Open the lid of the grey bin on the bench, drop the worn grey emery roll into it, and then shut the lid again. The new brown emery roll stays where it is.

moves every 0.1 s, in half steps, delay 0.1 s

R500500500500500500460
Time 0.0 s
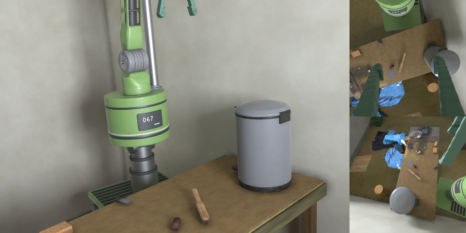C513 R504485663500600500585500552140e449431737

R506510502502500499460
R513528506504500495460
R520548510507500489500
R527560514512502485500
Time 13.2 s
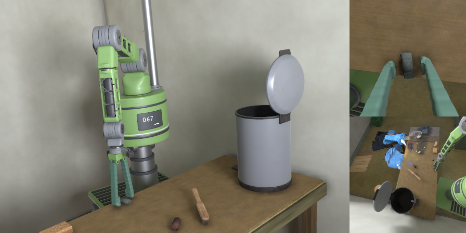C513 R426680634500600500447500415071e428502649

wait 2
R500500500500500500460
R500500500500500500460
R500500500500500500460
hold
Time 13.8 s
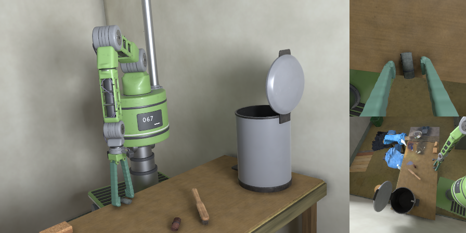C513 R426680634500600500447500415071e428502649

hold
R500500500500500500460
R500500500500500500460
R500500500500500500460
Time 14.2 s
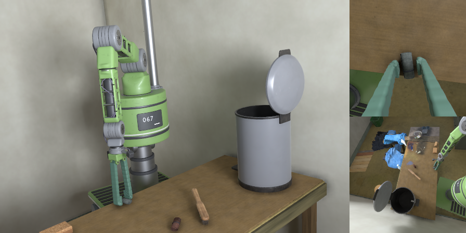C513 R426680634500600500447500415039e428502649

R500500500500500500461
hold
hold
hold
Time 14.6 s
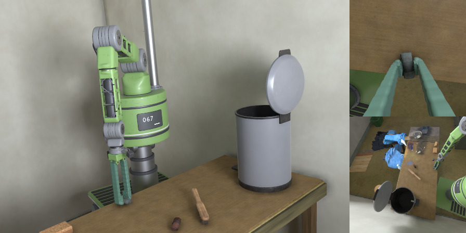C513 R426680634500600500447500415031e428502649

hold
hold
R502480501
R504458501
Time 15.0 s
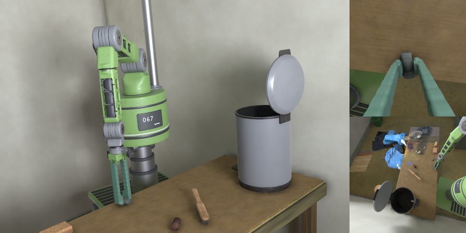C513 R426677634500600499447500415030e428500650

R508440500
R516428502502498501500
R526414503502492501500
R535406508502488501500
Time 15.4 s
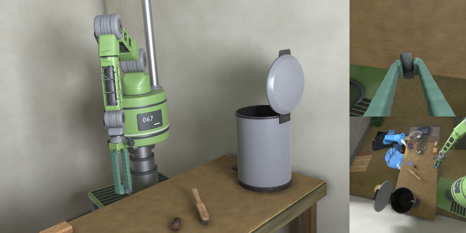C513 R430662634500600499449499414030e432485656

R545406508502486501500
R551408510502484499500
R558412509502482499500
R563414511501480498500
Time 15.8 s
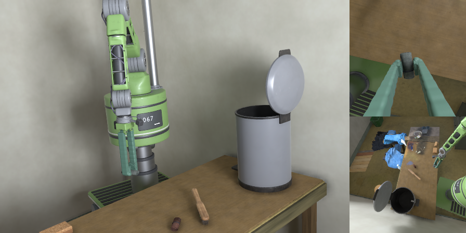C513 R441642636499600499460499409030e441468667

R567418512501480498500
R569420513502480499500
R571422513502478499500
R575426512502476499500
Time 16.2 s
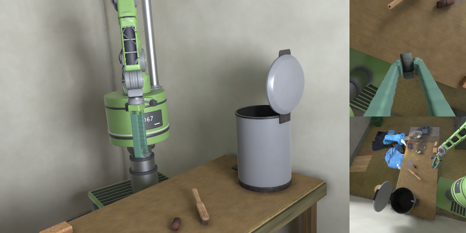C513 R456624639499600499475499403030e450455681

R579428513502476499500
R579430513502476499500
R581434514501476496500
R584436512501476496500
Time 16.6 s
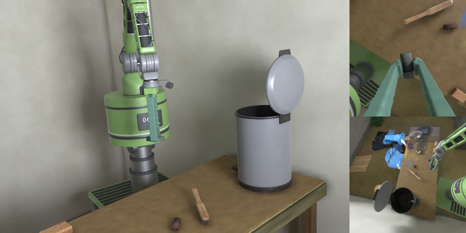C513 R473609642499600499493499400030e457446694

R588438513504476495500
R589442516506476491500
R589444516508476488500
R591446515509474484500
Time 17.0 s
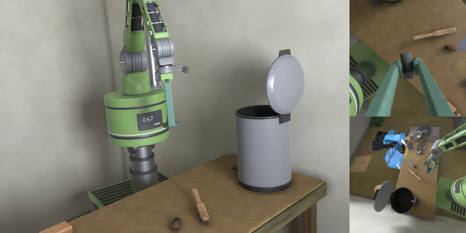C513 R492596645504600502511502401030e462442703

R595448516512474480500
R595452516512476478500
R597456516511476476500
R599458519511476476500
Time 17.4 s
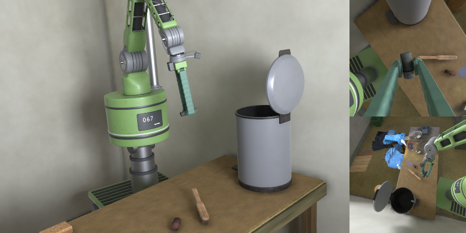C513 R513585649516598511531506405030e464442705

R601462517511476476500
R602466515509478474500
R602470515507478473500
R603476518505480474500
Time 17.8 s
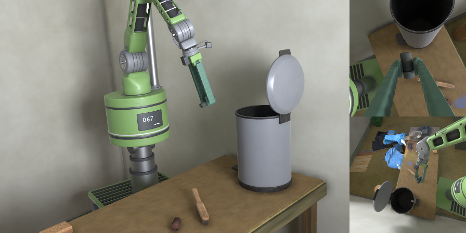C513 R538576654531592523550504413030e469444702

R607484519504480478500
R607490517503482480500
R605498516501484482500
R605508516499484481500
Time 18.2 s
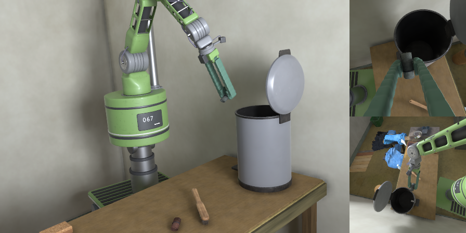C513 R558574657538588528561499420030e478450699

R603524516498486485500
R600538515495486486500
R590554512495488488500
R576564510494490490500
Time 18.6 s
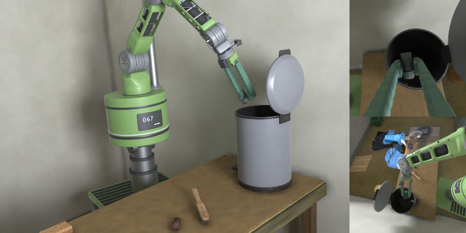C513 R581583661542585531570491429030e490459695

R558570508
R542570505497498497500
R529564502499500498500
R520554501
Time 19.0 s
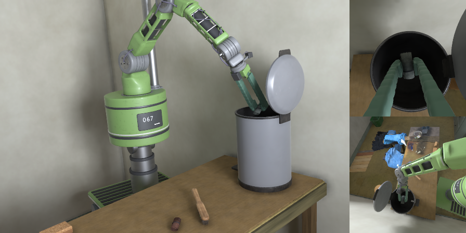C513 R590597663543585531571489431030e499468691

R513542499
R506530500
R502516501
hold
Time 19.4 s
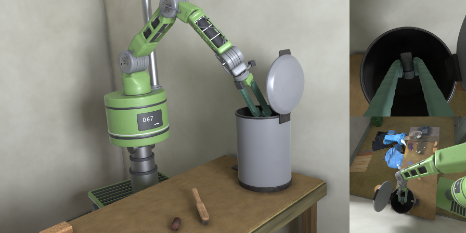C513 R592602663543585531571489431030e501472690

hold
hold
R500500500500500500528
hold
hold
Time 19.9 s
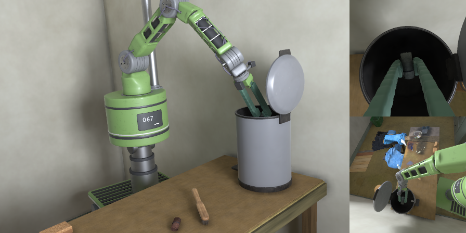C513 R592602663543585531571489431030e501472690

hold
hold
hold
hold
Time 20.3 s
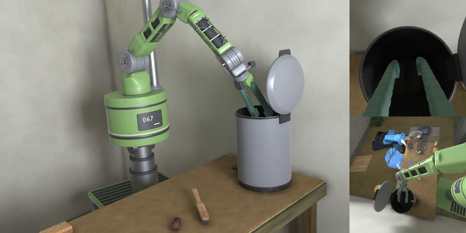C513 R592602663543585531571489431057e501472690

hold
hold
hold
hold
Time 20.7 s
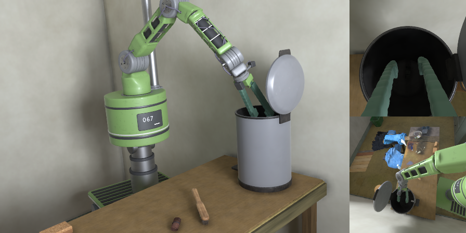C513 R592602663543585531571489431058e501472690

hold
hold
R493482494501500498476
R489462489504500495500
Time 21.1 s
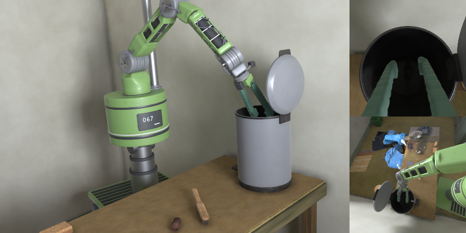C513 R591602663544585531571489431058e500471690

R481442485507498489500
R480430482508498488500
R477418477511498484500
R476406475512498480500
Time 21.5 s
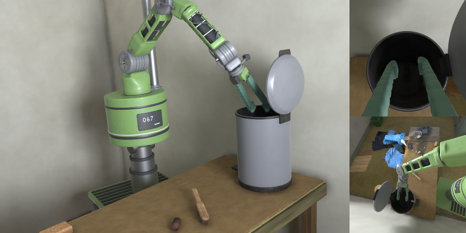C513 R588589659550579534570486430051e493466688

R477402471515498477500
R481400470515498475500
R486400467516498473500
R489398466516496471500
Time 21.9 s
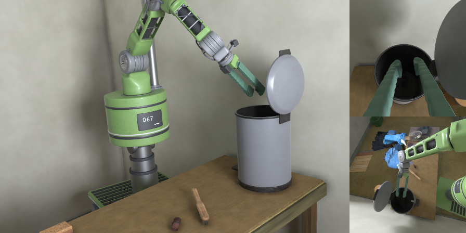C513 R583567653562566542568480430034e483462685

R491400464516496471500
R498402462516498471500
R507402458516498473500
R516406455516498473500
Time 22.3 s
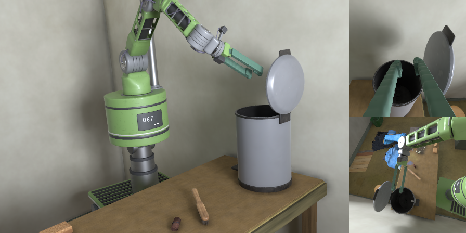C513 R581545645573547549565474428034e478465679

R530418450515500475500
R543430449513500476500
R549446455509500482500
R550466462508502486500
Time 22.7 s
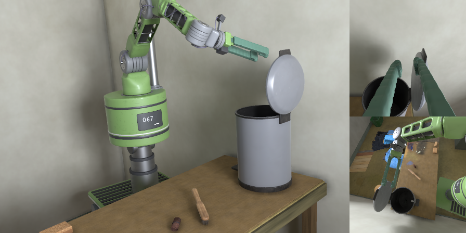C513 R589526633579529554561470427034e481476671

R543480472508502488500
R534490480
R521498491504502495500
R507500498
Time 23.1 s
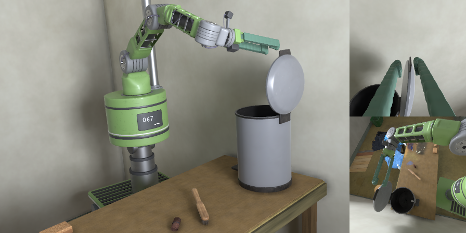C513 R596523629580523555560469426034e485485667

hold
hold
hold
hold
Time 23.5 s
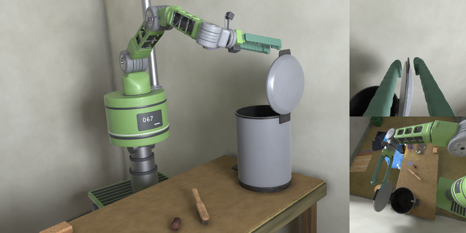C513 R596523628581522554559469425034e484485667

R513506506
R526512509
R538518514
R540520519
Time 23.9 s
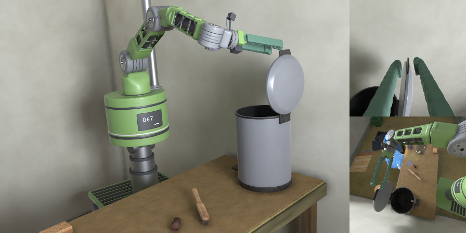C513 R600525630581522554559469425034e487487667

R541518524
R541514526
R533510523
R519506520498500499500
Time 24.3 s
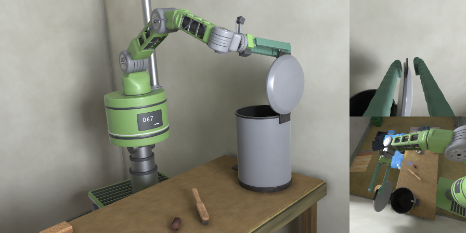C513 R609529635581522555559469425034e492488669

R500502523497500495500
R484500527496500493500
R472502534492498490500
R466504541490496485500
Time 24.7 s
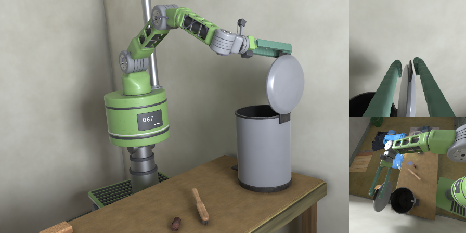C513 R607529641582519554557463426034e490481673

R462510550488496482500
R455514558488494482500
R449520567484494481500
R446530570483492479500
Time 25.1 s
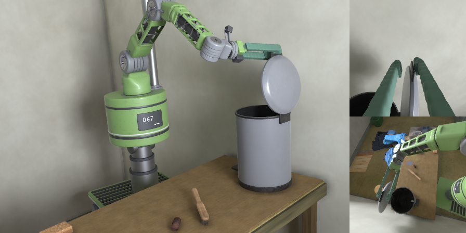C513 R598532654583512554552448432034e485471678

R443540574482490476500
R441550573480490476500
R444558570479492478500
R447564566479492478500
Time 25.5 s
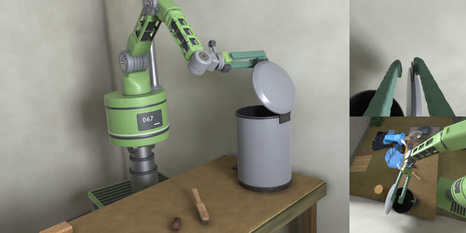C513 R587541668583506556544432441034e483467679

R452574562477490477500
R456582556477490479500
R459588551477492479500
R465590546477494479500
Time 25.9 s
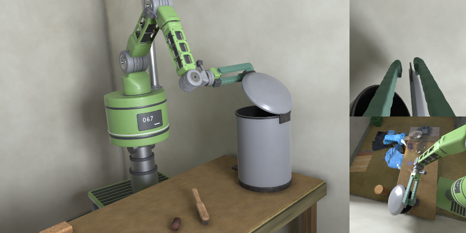C513 R575560682581501559532415458034e485475674

R471588538478494482500
R478584529479494484500
R482578522481496486500
R488570515482498489500
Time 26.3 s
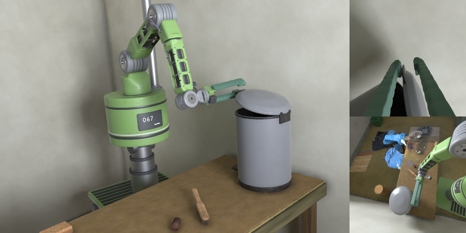C513 R571576688579499561522407470034e488488667

R494558509486500492500
R496550505488500492500
R497542503489498493500
R497536503491498495500
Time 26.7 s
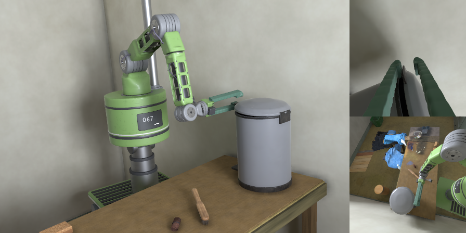C513 R569589690579499561515403480034e490498663

R499530502493500496500
R499526502495502496500
R500516500
hold
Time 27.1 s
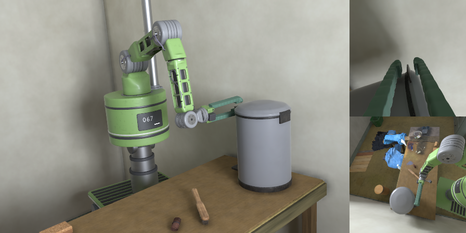C513 R569595691579500562512402484034e491502662

hold
hold
R485500496500500500540
R469498494500500500540
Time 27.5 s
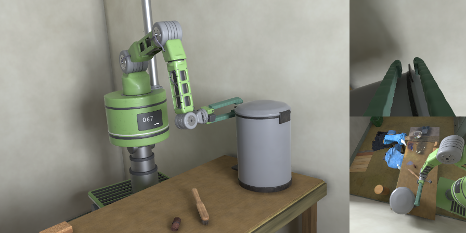C513 R569595691579500561512402485034e490502661

R453496491500498500540
R445494489500498500540
R437490487500500500540
R433486486500500500540
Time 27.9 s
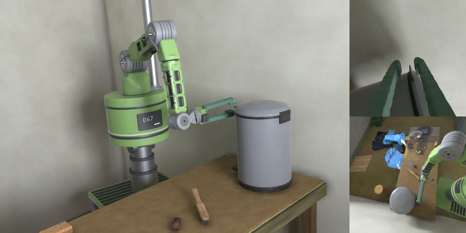C513 R558594688579500561512402485045e481500658

R441486488500498500540
R451486491500498500540
R463488492500498500540
R472490495500498500540
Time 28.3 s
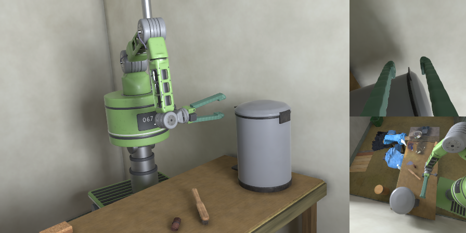C513 R545591686579500561512402485085e472496656

R486496498500498500540
R498498499500498500540
R502500501500500500537
hold
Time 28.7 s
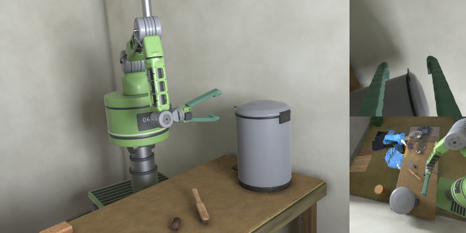C513 R543590685579500562512402485116e471496655

R500500500
hold
hold
hold
